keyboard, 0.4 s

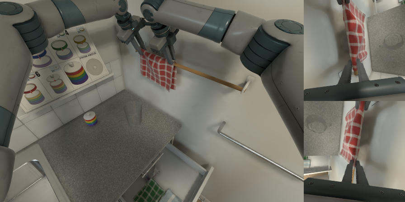R 94 292 609, 33 87 38, 58 -50 64, 11. L -53 303 746, 33 86 38, -58 50 -64, 19. Base. Head 10 42. Camera 1672, 0 67 74, 100 0 0

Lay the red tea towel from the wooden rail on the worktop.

R> a2 r6 s3 x5 L> a3 r6 s3 x4
